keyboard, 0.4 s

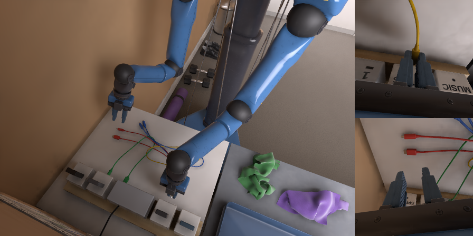R -232 772 536, -22 94 -26, 97 18 -17, 30. L 7 842 235, -6 99 -15, 92 0 -39, 11. Base. Camera 1656, 2 82 57, 100 -3 0

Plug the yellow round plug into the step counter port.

L> d14 f21 w23 x11
